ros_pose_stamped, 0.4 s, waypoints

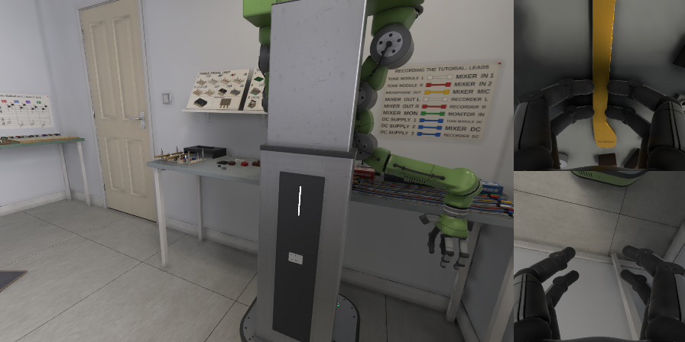R 36 -435 660, 0 0 -100, 98 22 0, 60, tips 18 -38 147, 18 38 147, -18 38 147, -18 -38 147. L 558 316 777, -1 0 -100, -98 -20 0, 13, tips 19 15 130, 18 -14 130, -18 -14 130, -18 15 130. Base. Camera -848 -172 1107, 88 42 -24, 43 -90 2
right_pose: {position: {x: 0.0360, y: -0.4345, z: 0.6600}, orientation: {x: 0.626, y: 0.780, z: 0.001, w: 0.001}}
right_gripper: {position: 0.0600}
right_thumb: {thumb_x: 0.0184, thumb_y: -0.0381, thumb_z: 0.1466}
right_index: {index_x: 0.0184, index_y: 0.0379, index_z: 0.1468}
right_middle: {middle_x: -0.0184, middle_y: 0.0379, middle_z: 0.1468}
right_ring: {ring_x: -0.0184, ring_y: -0.0379, ring_z: 0.1468}
left_pose: {position: {x: 0.5578, y: 0.3164, z: 0.7772}, orientation: {x: 0.775, y: -0.632, z: -0.003, w: 0.000}}
left_gripper: {position: 0.0128}
left_thumb: {thumb_x: 0.0191, thumb_y: 0.0153, thumb_z: 0.1295}
left_index: {index_x: 0.0184, index_y: -0.0135, index_z: 0.1298}
left_middle: {middle_x: -0.0184, middle_y: -0.0136, middle_z: 0.1296}
left_ring: {ring_x: -0.0184, ring_y: 0.0151, ring_z: 0.1303}
base: {forward: 0.0000, left: 0.0000, turn_left: 0.000}

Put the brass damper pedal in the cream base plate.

right_pose: {position: {x: 0.0359, y: -0.4346, z: 0.6599}, orientation: {x: 0.626, y: 0.780, z: 0.001, w: 0.001}}
right_thumb: {thumb_x: 0.0184, thumb_y: -0.0386, thumb_z: 0.1466}
right_index: {index_x: 0.0184, index_y: 0.0382, index_z: 0.1468}
right_middle: {middle_x: -0.0184, middle_y: 0.0382, middle_z: 0.1468}
right_ring: {ring_x: -0.0184, ring_y: -0.0382, ring_z: 0.1468}
left_pose: {position: {x: 0.5583, y: 0.3170, z: 0.7816}, orientation: {x: 0.775, y: -0.632, z: 0.011, w: -0.016}}
left_gripper: {position: 0.0000}
left_thumb: {thumb_x: 0.0188, thumb_y: 0.0008, thumb_z: 0.1203}
left_index: {index_x: 0.0184, index_y: 0.0106, index_z: 0.1131}
left_middle: {middle_x: -0.0184, middle_y: 0.0094, middle_z: 0.1129}
left_ring: {ring_x: -0.0184, ring_y: -0.0108, ring_z: 0.1123}
base: {forward: 0.0001, left: -0.0002, turn_left: 0.000}
